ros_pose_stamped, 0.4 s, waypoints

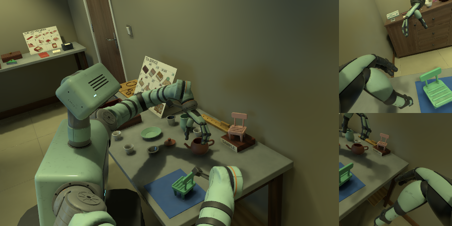R 475 -99 171, -29 38 -88, 78 62 1, 81, tips 13 -9 104, 18 87 105, 3 87 105. L 444 172 196, -29 -30 -91, -73 68 1, 60, tips 12 -3 105, 18 -76 105, 3 -75 105. Base. Camera 334 -787 802, 3 89 -45, 99 -10 -14
right_pose: {position: {x: 0.4750, y: -0.0986, z: 0.1708}, orientation: {x: -0.420, y: -0.874, z: -0.110, w: 0.219}}
right_gripper: {position: 0.0806}
right_thumb: {thumb_x: 0.0127, thumb_y: -0.0086, thumb_z: 0.1039}
right_index: {index_x: 0.0178, index_y: 0.0868, index_z: 0.1050}
right_middle: {middle_x: 0.0034, middle_y: 0.0868, middle_z: 0.1051}
left_pose: {position: {x: 0.4437, y: 0.1719, z: 0.1955}, orientation: {x: 0.390, y: -0.896, z: 0.081, w: 0.198}}
left_gripper: {position: 0.0600}
left_thumb: {thumb_x: 0.0125, thumb_y: -0.0030, thumb_z: 0.1046}
left_index: {index_x: 0.0177, index_y: -0.0757, index_z: 0.1054}
left_middle: {middle_x: 0.0032, middle_y: -0.0755, middle_z: 0.1050}
base: {forward: 0.0000, left: 0.0000, turn_left: 0.000}

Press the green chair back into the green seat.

right_pose: {position: {x: 0.4750, y: -0.0986, z: 0.1707}, orientation: {x: -0.420, y: -0.874, z: -0.109, w: 0.219}}
right_thumb: {thumb_x: 0.0126, thumb_y: -0.0086, thumb_z: 0.1040}
right_index: {index_x: 0.0177, index_y: 0.0866, index_z: 0.1051}
left_pose: {position: {x: 0.4452, y: 0.1767, z: 0.1973}, orientation: {x: 0.390, y: -0.896, z: 0.079, w: 0.197}}
left_gripper: {position: 0.0603}
left_thumb: {thumb_x: 0.0128, thumb_y: -0.0027, thumb_z: 0.1040}
left_index: {index_x: 0.0178, index_y: -0.0759, index_z: 0.1054}
left_middle: {middle_x: 0.0032, middle_y: -0.0756, middle_z: 0.1050}
base: {forward: 0.0001, left: 0.0001, turn_left: 0.000}
